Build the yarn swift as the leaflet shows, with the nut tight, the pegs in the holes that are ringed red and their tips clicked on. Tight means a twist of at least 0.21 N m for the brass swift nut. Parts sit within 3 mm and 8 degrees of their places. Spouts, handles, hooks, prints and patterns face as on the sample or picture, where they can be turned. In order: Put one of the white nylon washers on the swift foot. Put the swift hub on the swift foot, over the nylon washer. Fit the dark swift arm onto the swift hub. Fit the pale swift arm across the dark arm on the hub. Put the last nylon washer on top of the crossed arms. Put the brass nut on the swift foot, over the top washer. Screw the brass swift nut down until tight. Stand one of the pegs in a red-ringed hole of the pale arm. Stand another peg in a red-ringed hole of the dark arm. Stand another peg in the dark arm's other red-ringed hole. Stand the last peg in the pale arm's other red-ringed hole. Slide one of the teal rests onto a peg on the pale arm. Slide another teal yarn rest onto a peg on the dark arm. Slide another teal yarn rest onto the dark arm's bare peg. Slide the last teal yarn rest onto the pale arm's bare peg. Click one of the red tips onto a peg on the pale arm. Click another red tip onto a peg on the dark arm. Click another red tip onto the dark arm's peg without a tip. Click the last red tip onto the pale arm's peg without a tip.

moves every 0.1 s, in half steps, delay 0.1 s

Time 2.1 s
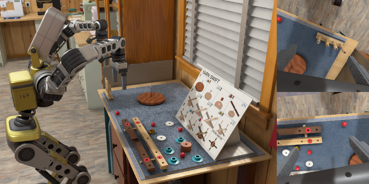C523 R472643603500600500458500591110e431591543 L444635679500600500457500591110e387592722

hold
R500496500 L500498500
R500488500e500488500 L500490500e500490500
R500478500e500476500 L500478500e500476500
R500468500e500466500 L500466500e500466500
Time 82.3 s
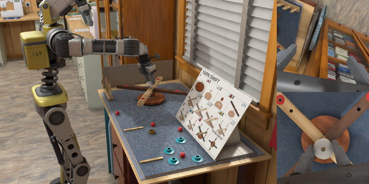C523 R514668674523596519563500422040e487593596 L416591750523597511457500590110e344575764

R504520502
R500518500
R500512500
hold
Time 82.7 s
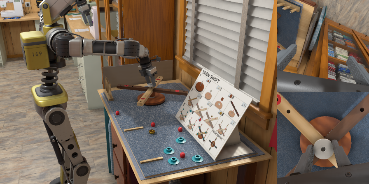C523 R515671675523595519563500422040e487595598 L416591750523597511457500590110e344575764

hold
hold
R498506500
R498512500
R498518500
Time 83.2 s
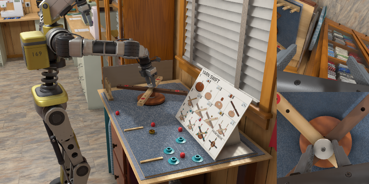C523 R514673675523595519563500422040e487595598 L416591750523597511457500590110e344575764

R500516500e500502510
R500510500
hold
hold
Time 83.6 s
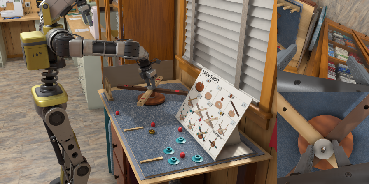C523 R514675675523595519563500422040e487596599 L416591750523597511457500590110e344575764

hold
R500500500498500500512
hold
hold
hold
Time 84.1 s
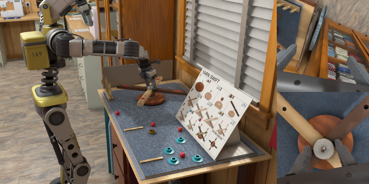C523 R514675675523596518563500422052e486596600 L416591750523597511457500590110e344575764

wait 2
R500482496
R503464488500502502500
R508466464
R513482437498504504500
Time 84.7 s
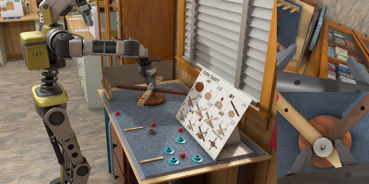C523 R515671674523596518562500422052e487594598 L416591750523597511457500590110e344575764

R518498413496506506500
R522508401494506508500
R522514395494506508500
R519514393494506508500
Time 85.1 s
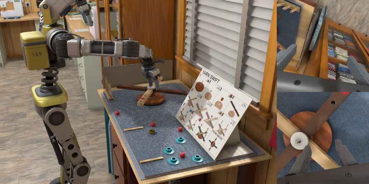C523 R518670657520597515559501419052e486592584 L416591750523597511457500591110e344575764

R515512391494506508500
R509512394494506508500e479490431
R503512394494506508500
R499512392494508508497
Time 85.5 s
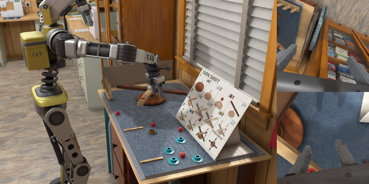C523 R522673633514598511556501417052e483592568 L416592750523597511457500590110e344576764

R493514392494508508500
R485514393494506508500
R479512393494506508500
R476512395494506506495
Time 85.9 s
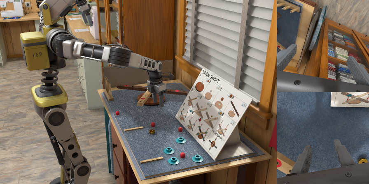C523 R520675610509599506551501414049e476592554 L416591750523597511457500590110e344576764

R472512395494506506500
R470512397494506508500
R474514403496506508500e458494458
R476518417496506506500
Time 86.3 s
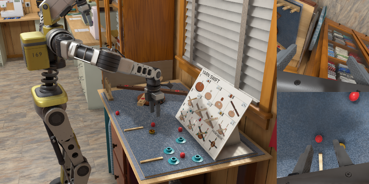C523 R514678587503600502547500412044e465592541 L416591750523597511457500591110e344576764

R484528445
R493534472498502502500
R498522490
hold
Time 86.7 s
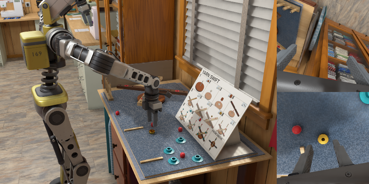C523 R511683574500600500544500410044e461592536 L416592750523597511457500591110e344575764

R500500500
hold
R502504500
R500518502
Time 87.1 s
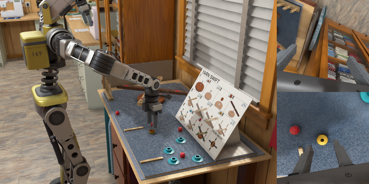C523 R511684574500600500544500410044e461592537 L416591750523597511457500590110e344575764

R498532502
R500536502
R500536502
R500534502
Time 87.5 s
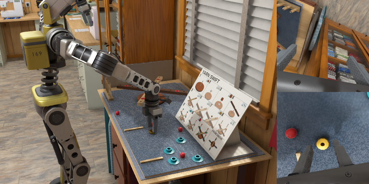C523 R511691574500600500544500410044e463594539 L416591750523597511457500590110e344575764

R500530500
R500518500
hold
hold
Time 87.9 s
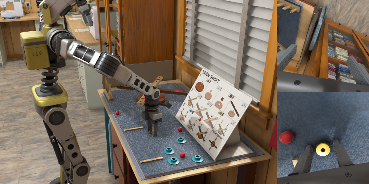C523 R510696574500600500544500410044e465596541 L416591750523597511457500591110e344575764

R500500500500500500460
R500500500500500500460
R500500500500500500464
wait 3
R500478502
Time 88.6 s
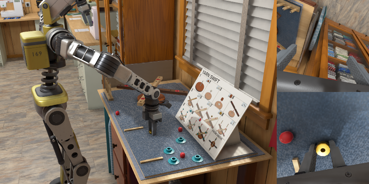C523 R510696574500600500544500410028e465596541 L416591750523597511457500590110e344575764

R500454508
R501436526
R498432548
R499444574
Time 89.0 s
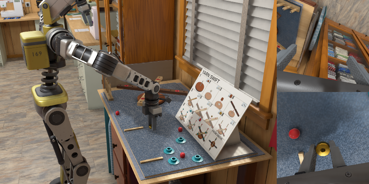C523 R510688577500600500544500410028e463594539 L416591750523597511457500590110e344575764

R498462594e538490536
R498474604e548490552
R498478604
R496480604
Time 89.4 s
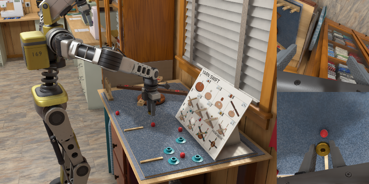C523 R510678596500600500544500410028e470591545 L416591750523597511457500590110e344575764

R496480602
R498480602
R498480604
R496480604
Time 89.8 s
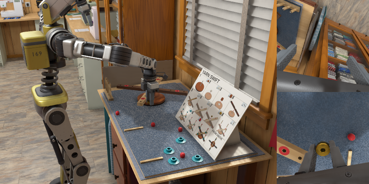C523 R510674618500600500544500410028e479591559 L416591750523597511457500590110e344575764

R496480604e530492583
R498480604
R498478604
R498478602
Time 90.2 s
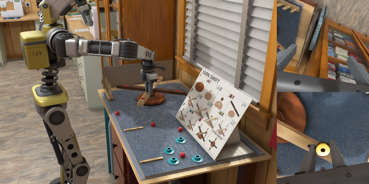C523 R509669641500600500544500410028e485590577 L416591750523597511457500590110e344575764

R498480602
R498482596
R498486584
R498500558
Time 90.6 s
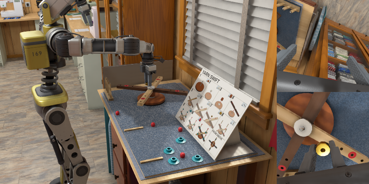C523 R509665663500600500544500410028e487591597 L416592750523597511457500590110e344575764

R499514530
R500512510
hold
R500500500
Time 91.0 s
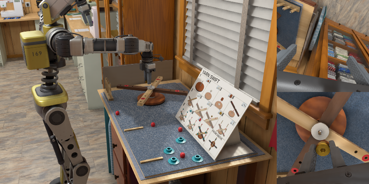C523 R508666671500600500544500410028e486592605 L416591750523597511457500590110e344575764

hold
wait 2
R510502506
R520506511
R525508513
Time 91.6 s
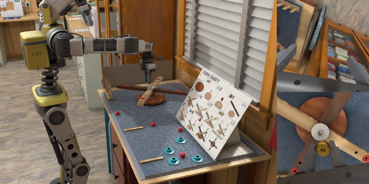C523 R509667672500600500544500410028e486593606 L416591750523597511457500590110e344575764

R520510511
R512514507
R506516504
R504516500
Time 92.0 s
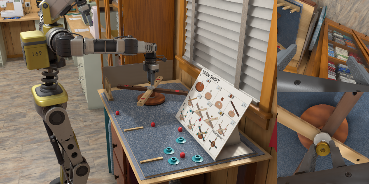C523 R513669674500600500544500410028e485595611 L416591750523597511457500590110e344575764

R500516500
R500510500
hold
hold
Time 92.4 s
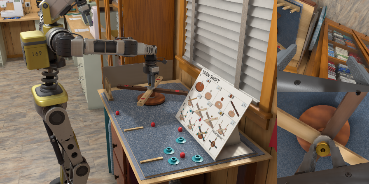C523 R514672674500600500544500410028e484597611 L416591750523597511457500590110e344575764

R500500500500546500500
R500500500500590500500
R500500500500606500500
R500500500500608500500
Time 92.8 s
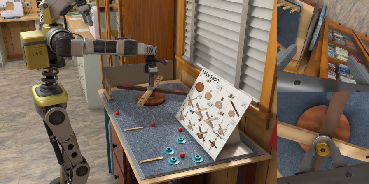C523 R514672674500600500513500401028e484597611 L416591750523597511457500590110e344575764

R500500500500608500500e500492500
R498500500500608500500
R500500500500608500500
R500500502500608500500
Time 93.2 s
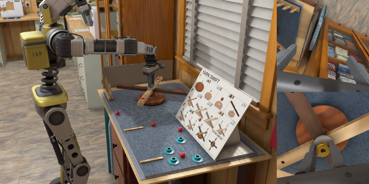C523 R514672674500600500438500422027e484596612 L416592750523597511457500590110e344575764

R500500502500608500500
R500500502502602500500
R500500502502564500500
R502498504
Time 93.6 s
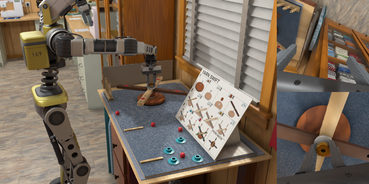C523 R514673674500600499401500489027e484596612 L416591750523597511457500591110e344575764

R502498504500504500500
hold
hold
R502498504502456500511
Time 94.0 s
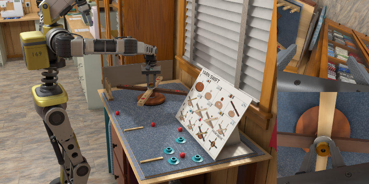C523 R514673674500600499400500500027e484596612 L416591750523597511457500591110e344575764

R502498504502412500500
R502498502500394500500
R500500498498394500500
R498500500500396500500
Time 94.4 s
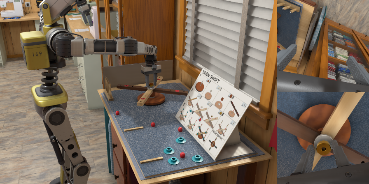C523 R514672674500600500413500451038e484596612 L416591750523597511457500590110e344575764

R498500500500396500500
R500500500500394500500
R502498500500394500500
R500498500500394500500
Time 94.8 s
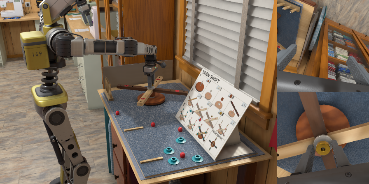C523 R514672674500600500473500404038e484597612 L416591750523597511457500590110e344575764

R500500500500396500500
R500500500502396500500
R500498500502394500500e502494500
R500498500500394500500
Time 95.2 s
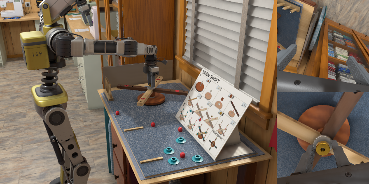C523 R514672674500600500549500413038e484597611 L416591750523597511457500590110e344575764

R500498500500396498500
R500502500500396500500
R500502498500394500500
R500500500500394500500
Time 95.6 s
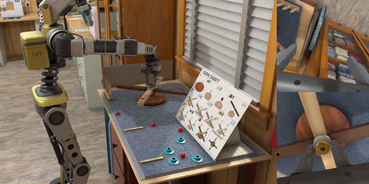C523 R514672674500600500596500473038e484597611 L416591750523597511457500591110e344575764

R500498500500396500500
R500500500500396500500
R500500500500394500500
R500500500500394500500
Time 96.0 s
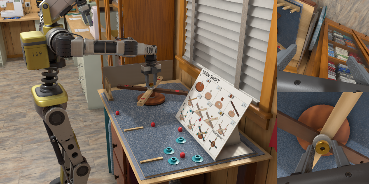C523 R514672674500600500587500549038e484597611 L416591750523597511457500590110e344575764

R502500500500396500500
R502500500500396500500
R500500500500394500500
R498500500500394500500
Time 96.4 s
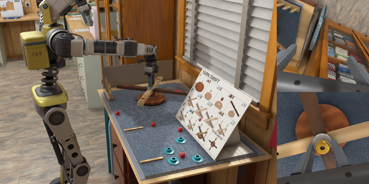C523 R514672674500600500527500596038e484598611 L416591750523597511457500590110e344575764

R500500500500396500500
R500500500500396500500
R500500500500402500500
R500500500500438500500
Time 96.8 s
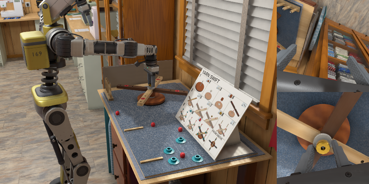C523 R514672674500600500451500587038e484598611 L416591750523597511457500590110e344575764

R500500500500478500500
hold
R500500500500500500500
hold
R500500500500508500462
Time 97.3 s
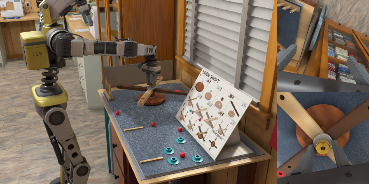C523 R514672674500600500429500571038e484598611 L416591750523597511457500590110e344575764

R500500500500544500500
R500500500500582500500
R500500498500602500500e502494504
R500500500500604500500
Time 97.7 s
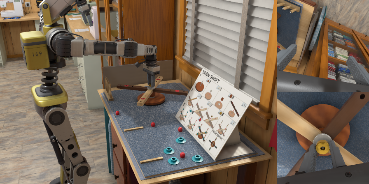C523 R514672674500600500454500589028e484598611 L416591750523597511457500590110e344575764

R500500500500604500500
R500500500500606500500
R500500500500606500500
R500500500500604500500
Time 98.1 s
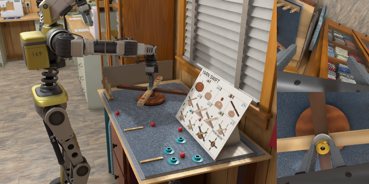C523 R514672674500600500531500595028e484597611 L416591750523597511457500590110e344575764

R500500500500604500500
R500500502500606500500
R500500502500606502500
R502500502500606500500
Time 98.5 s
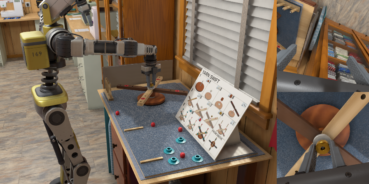C523 R514672674500600500589500546028e484597611 L416591750523597511457500590110e344575764

R502500500500606500500
R502500500500604500500e500492500
R502500500500604500500
R502500500500606500500
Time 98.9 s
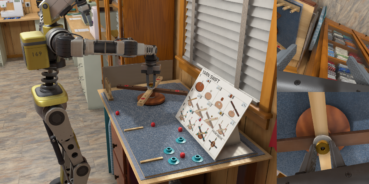C523 R514672674500600500595500470027e484597611 L416591750523597511457500590110e344575764

R502500500500606500500
R502500500500606500500
R502500500500606500500
R502500500500604500500
